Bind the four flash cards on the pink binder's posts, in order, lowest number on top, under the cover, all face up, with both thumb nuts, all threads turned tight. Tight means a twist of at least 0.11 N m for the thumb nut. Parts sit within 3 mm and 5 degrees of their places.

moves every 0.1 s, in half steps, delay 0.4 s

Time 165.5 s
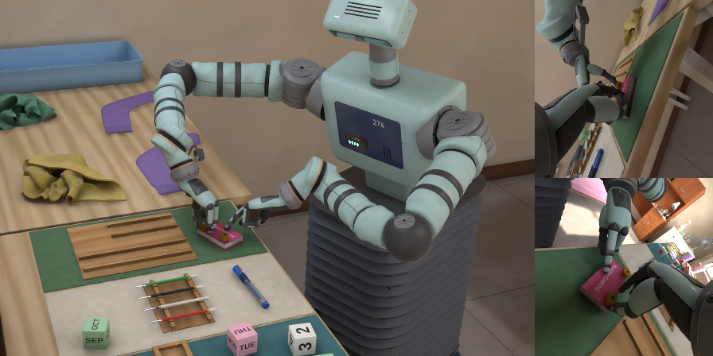C526 R475710612499600500570501429012t509521604i513554605m506537562e452654698 L500715611472593476596527493000t528435579i524408603m505466553e575681557

R467498529t508516498
R462498519t502508499
R475500500t498500500
R478500489t497497501
R477500488i499494499
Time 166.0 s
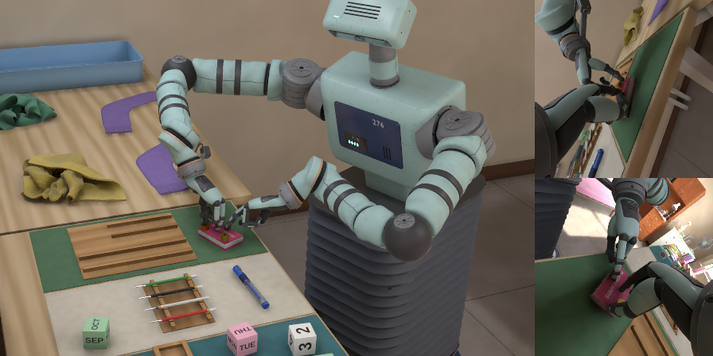C526 R477710616500600500570500429013t515521605i513556605m506537562e452653701 L500715611472593476596527493000t528435579i524408602m505466553e575681557

R475500492t498498500i499491499 Li499528504
R482500492i500490499
R510498482i501492499
R539498473i501498499
R539500484i500502500
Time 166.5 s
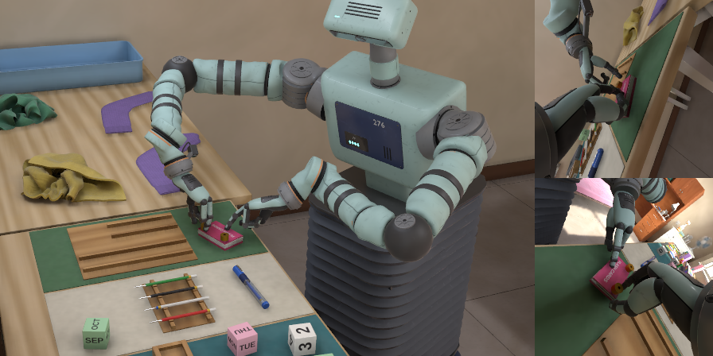C526 R471710616500600500570500429014t514523605i512561606m506537562e452653702 L500715611472593476596527493000t528435579i525407602m505466553e575681557

R525500502
R520498511t501501500
R522498511t504504500
R523498508t507506500i500501500e501492504
R521498507t508509499 Li500527504
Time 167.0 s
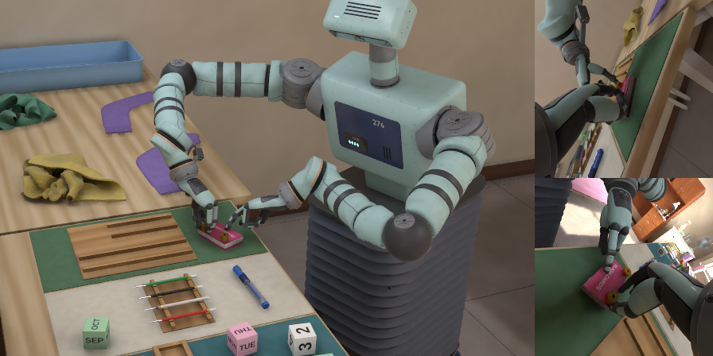C526 R475711612500600500570501429011t512521604i513553605m506537562e452654698 L500715611472593476596527493000t528435579i524408602m505466553e575681557

R492498516t506512498
R462500525t503511498
R461500515t500503500
R476500496t498498501
R478500489t497496501
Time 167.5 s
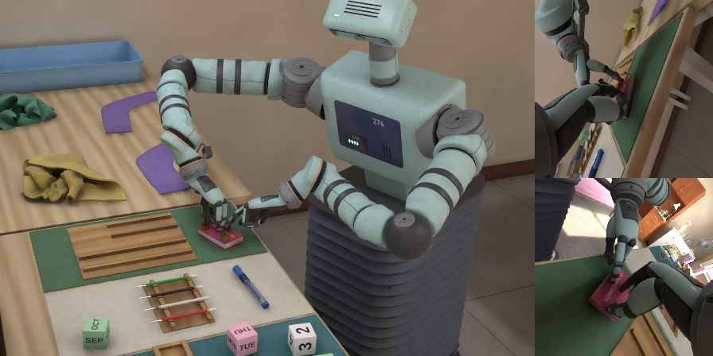C526 R479710615499600500570500429014t514520605i513556605m506537562e452652700 L500715611472593476596527493000t528435579i524408602m505466553e575681557

R478500489i499493499 Li500528505
R485500493i500490499
Ri500489499
R497498501i501490499
Ri501491498
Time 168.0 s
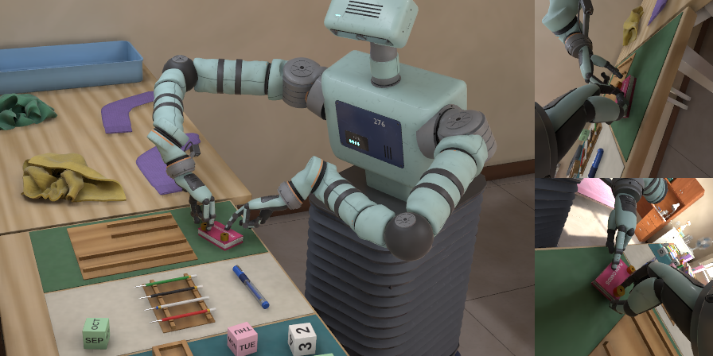C526 R472710616500600500570500429014t513523605i513564606m506537562e453653703 L500715611472593476596527493000t528435579i524407602m505466553e575681558

Ri501491498
R491500501i501491498
R487500496
R512498483i501493498
R539498473i500501500 Li500527504
R539498484i500505501
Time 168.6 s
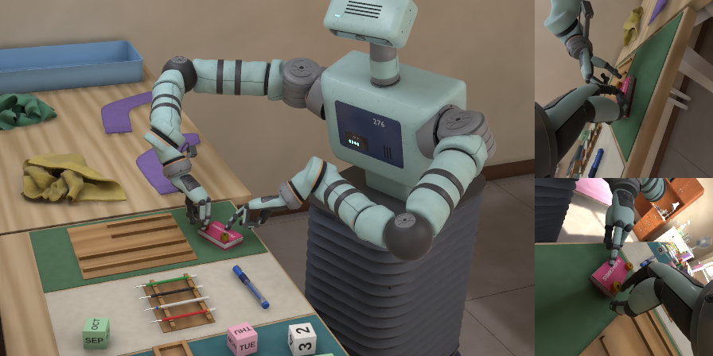C526 R470710616500600500570500429012t513522605i512558606m506537562e452653702 L500715611472593476596527493000t528435579i524408602m505466553e575681557

R525498502i499506501
R518500510
R515500511t504504500 Li500527503
R503498516t506506499 Li500526503
R490498518t508508499
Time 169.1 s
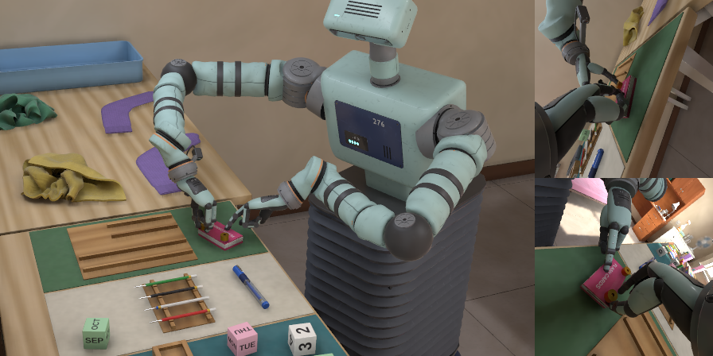C526 R475710612499600500570501429011t512521605i513552604m506537562e452654698 L500715611472593476596527493000t528435579i524408602m505466553e575681557

R487498506t506508499
R487500496t502503500e500496494
R492500493504504495500t499499500
R495498496506510489500
R499498497508514484500t498498500
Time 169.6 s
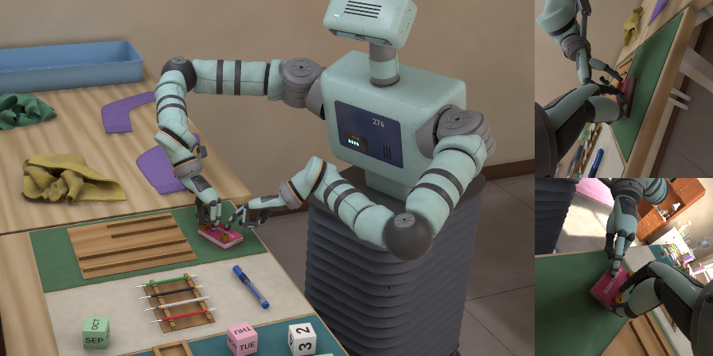C526 R476710616500600500570500429012t513522604i512556605m506537562e452653701 L500715611472593476596527493000t528435579i524408602m505466553e575681557

R496498499511516478500
R496500499514518477500
R497500497512520477500 Li500527504
R496500499512520477500
R496500499512520477500
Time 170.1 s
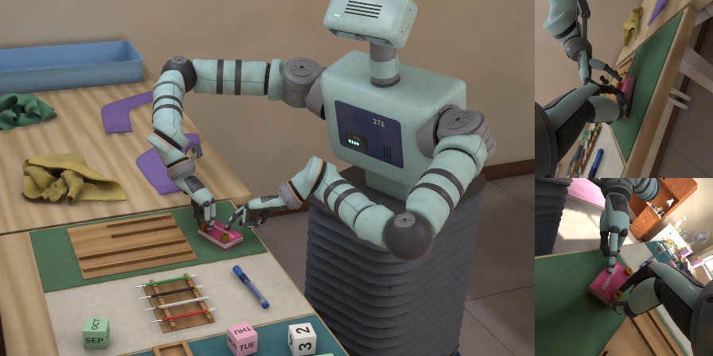C526 R474710615508600503565498424011t513523604i512556605m506537562e452653700 L500715611472593476596527493000t528435579i524408602m505466553e575681557

R498502499512518477500
R496502499512518477500
R496502499512520477500e500522500 Li500527505
R498500499514520477500e501530503
R498502499514520477500 Li500526505
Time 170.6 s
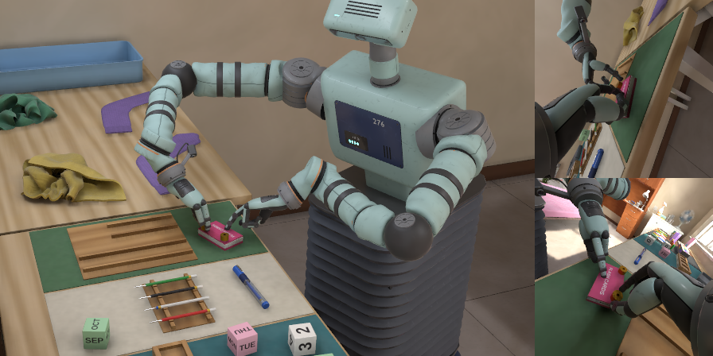C526 R474710615531594511549494413011t513523604i512556605m506537562e452656699 L500715611472593476596527493000t528435579i524408602m505466553e575681557

R496502499511518478500e503530503
R496502501511518478500
R497502501511516480500e504530506
R498502499507512485500
R500502500506508489500e503520503 Li500526504
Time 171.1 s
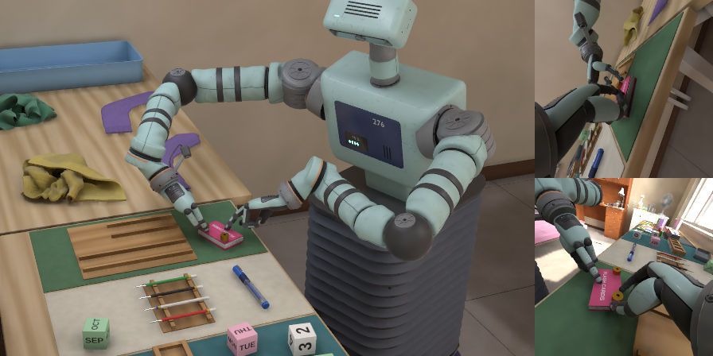C526 R474711615554583514531496405011t513523604i512556605m506537562e453661700 L500715611472593476596527493000t528435579i524408602m505466553e575681557

R500500500504506493500
Re502514501
R500500500
Ri500501501
hold
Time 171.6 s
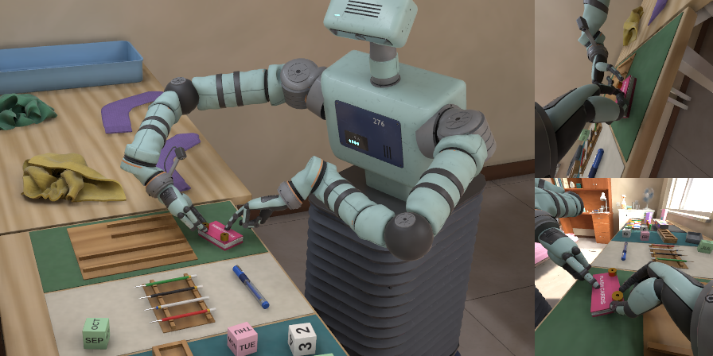C526 R474711615568572513518500402011t513522604i513556605m506537562e454668702 L500715611472593476596527493000t528435579i524408602m505466553e575681557

hold
hold
R503502499t500502500i500497500e503514499
R504502499498500499500t500505500i500494500e504520501
R504502501i500494500e503514503
Rt500499500i500493500 Li500525503
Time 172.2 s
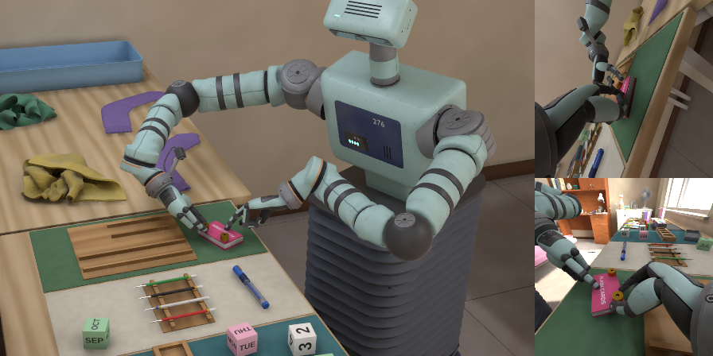C526 R474711615569571512517500401011t513522604i513556606m506537562e454669702 L500715611472593476596527493000t528435579i524408602m505466553e575681557

Rt501507498i501491497
Rt502521492i504478490m500499498
Rt505534484i507468481m500500497
Rt505537481i508465478 Li500526504
Rt505537481m500500497
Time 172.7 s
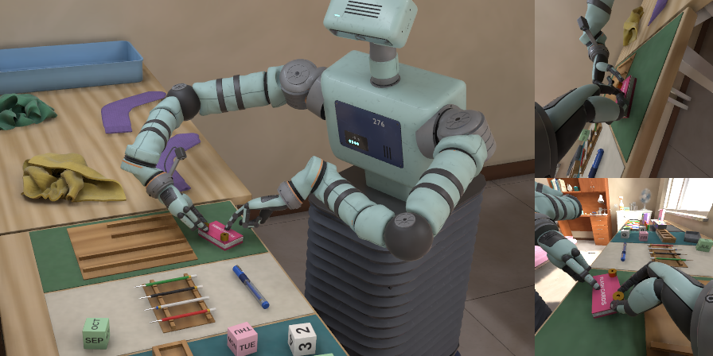C526 R474711615570571511517499401008t512524605i513552607m506537562e454672703 L500715611472593476596527493000t528435579i524408602m505466553e575681557

R502502501500506500500
R501502503500530500500m500500497
R500502506500554500500
R502504507500566500500
R502502507500564500500m500500498 Li501526505
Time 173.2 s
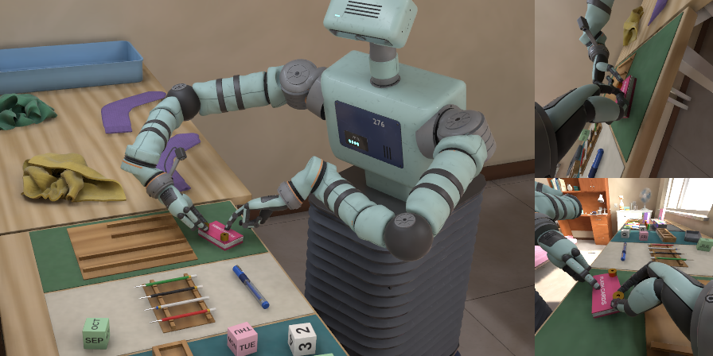C526 R474711615570571511516500401005t513526604i513550605m506537558e454672703 L500715611472593476596527493000t528435579i524408602m505466553e575681557

R503502505501540498500
R502502501499514497500 Li501527505
R503502499m500501498 Li501527505
hold
R500500500 Li501526504
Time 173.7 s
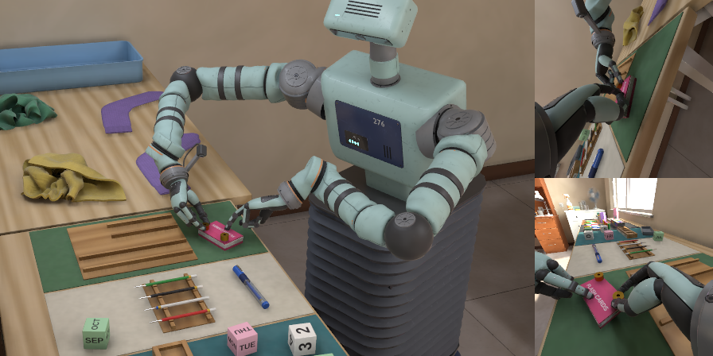C526 R474711615567571477468500405005t512527604i513551606m506537555e455665718 L500715611472593476596527494000t528435579i524408602m505466553e575681557

hold
Li501525504
R500498500
hold
hold
hold
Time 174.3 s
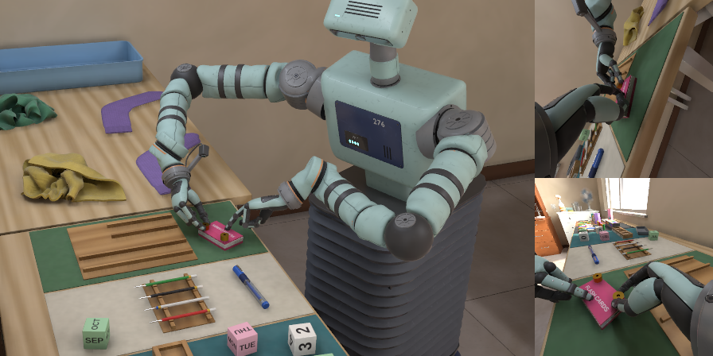C526 R474711615567570475465500406005t512527604i513550606m506538553e455664719 L500715611472593476596527493000t528435579i524408602m505466553e575681557

Li501525503
Rt505534483i507466479
R500500500t502517494i503482493
R503502499t500499500i499500500 Li501524504
Ri500501500 Li500525504
Rt500498500i500501500
Rt500498500i500501500
Rt500497500i500502499
Rt500493500i500507499m500500503
Rt499493500i500506499m500499506
Rt499493501i500504500m500498507
Rm499499506
